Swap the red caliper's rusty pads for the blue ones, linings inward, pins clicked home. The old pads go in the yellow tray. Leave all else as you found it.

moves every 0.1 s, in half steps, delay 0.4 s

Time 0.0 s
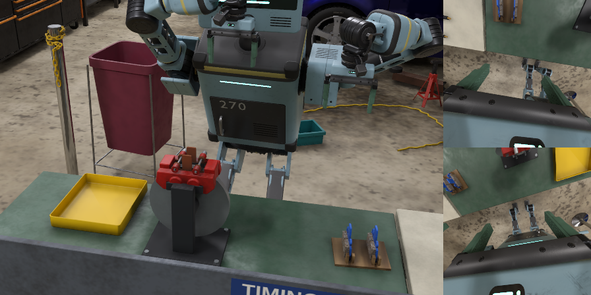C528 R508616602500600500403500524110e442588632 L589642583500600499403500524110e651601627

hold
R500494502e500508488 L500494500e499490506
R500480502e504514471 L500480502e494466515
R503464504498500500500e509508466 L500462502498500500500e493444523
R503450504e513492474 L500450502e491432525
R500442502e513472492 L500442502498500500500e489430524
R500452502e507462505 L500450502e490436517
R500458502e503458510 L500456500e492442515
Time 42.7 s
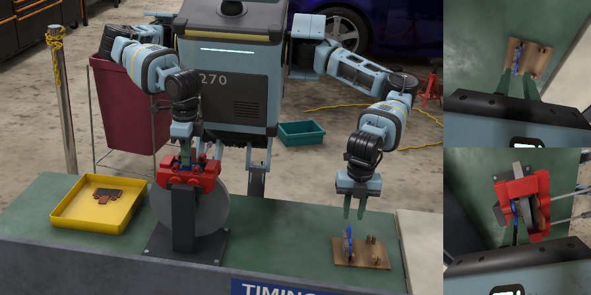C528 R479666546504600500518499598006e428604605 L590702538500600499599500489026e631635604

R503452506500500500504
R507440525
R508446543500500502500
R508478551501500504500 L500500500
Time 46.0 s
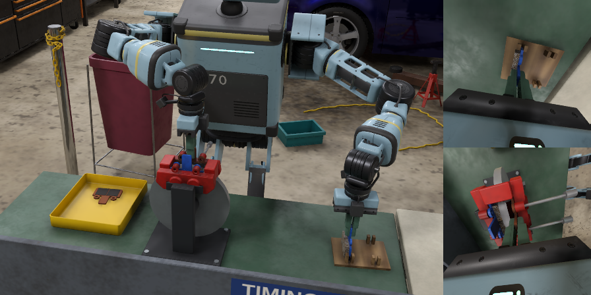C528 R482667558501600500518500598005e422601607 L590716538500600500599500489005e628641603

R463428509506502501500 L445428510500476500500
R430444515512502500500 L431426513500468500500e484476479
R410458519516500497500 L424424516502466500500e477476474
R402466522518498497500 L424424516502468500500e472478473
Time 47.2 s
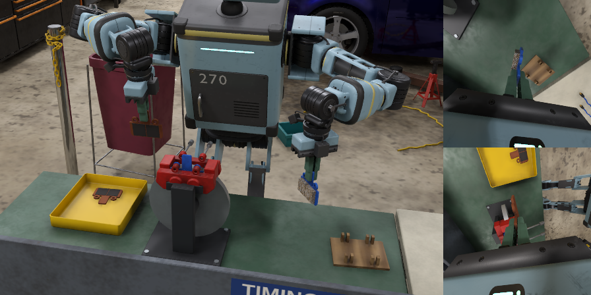C528 R445646566505597523518477596005e401597619 L555672545500600499592500540005e616628590

R448588518518500499500 L415436516500466500500e435436478
R452588517518500497500 L415438516500466500500e429442481
R456590516516500497500 L415444516500464502500e430444487
R458590516516500497500 L414452516500462502500e427446491
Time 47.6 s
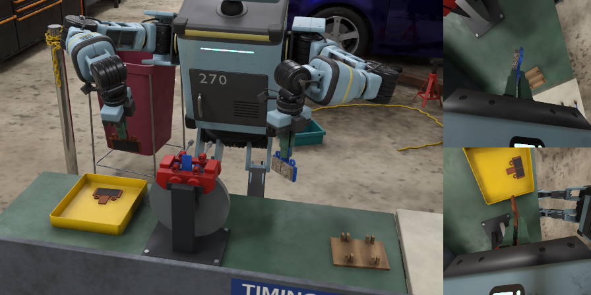C528 R433660570507594533516467593005e395604621 L540659548500600499580500560005e606621585

R460590516516500499500 L411460515500464500500e422456494
R462586513516498499500 L407470513500468500500e416472496
R465574511512498498500 L400486511500468500500e406482497
R475556509508500499500 L398502511500468500500e407492501
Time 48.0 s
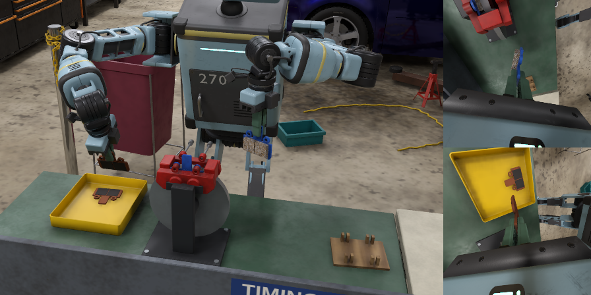C528 R422680574509589545516454588005e394615621 L522646552500600500562500578005e592608581

R487530505 L402512510498468500500e409498505
R496508503502500500500 L414518508498470500500e420504509
L440526505500480500500e442512507
L468534502500490500500e470516502
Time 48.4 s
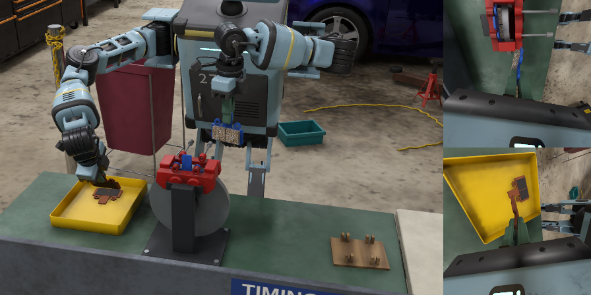C528 R414699576510583555514444582005e397627618 L501640555500600500540499592005e573601580

L490524500
hold
hold
hold
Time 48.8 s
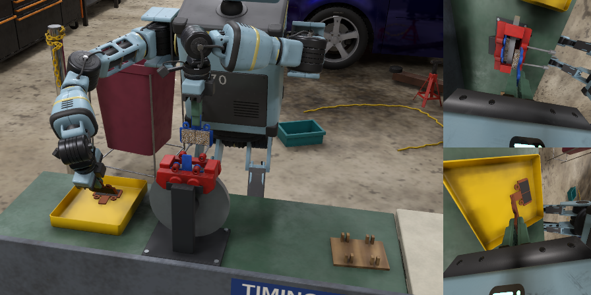C528 R412703577510582556514443581005e398629618 L483644557501600500520500598005e555602581

hold
hold
hold
R500512500 L496514501500502500500
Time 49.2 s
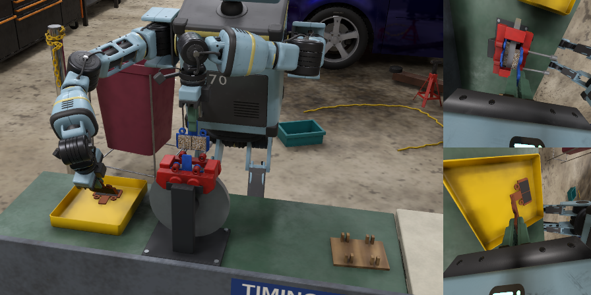C528 R412703577510582556514443581005e398629618 L481647557500600500518500598005e554603581

R500528500 L492528501
R500536500 L493532503498502500500
R498532500 L496524503
R500532500 L501522504
R500532500 L501522504
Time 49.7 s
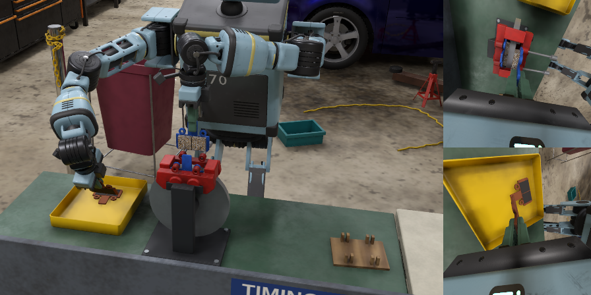C528 R412704577510582556514443581005e398630617 L481648557500600500519500598005e554604581

R500534500 L500522502
R500530500 L500524502500500498500
R500518500 L500524500
L500526500
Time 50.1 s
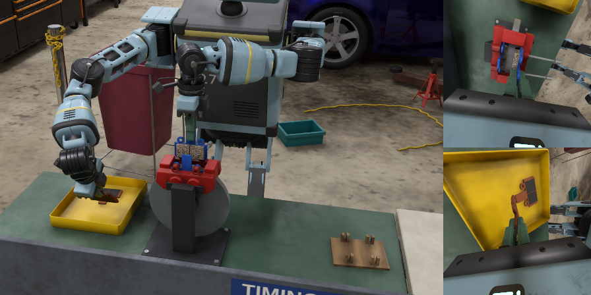C528 R412712577511582556514443581005e401636616 L480655558500600499520501598005e554608580

L502528500
L502530498e502510498
L500526498e500506500
L500518500
